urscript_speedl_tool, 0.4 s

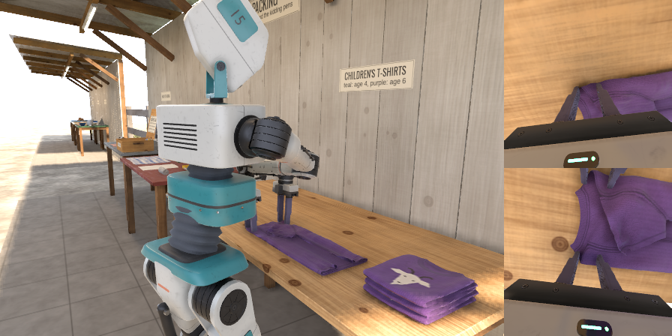R -5 489 1356, 8 100 0, 50 -4 -87, 42. L 138 491 1443, -4 100 -6, 50 -3 -87, 41. Base. Camera 506, 0 18 98, 100 0 0

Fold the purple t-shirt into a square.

speedl(in_tool([0.000, 0.000, 0.005, 0.00, 0.00, 0.00]), a=5) # right
rq_move(172) # right
speedl(in_tool([0.000, 0.001, 0.000, 0.00, 0.00, 0.00]), a=5) # left
rq_move(172) # left
set_base([0.000, 0.000, 0.000])
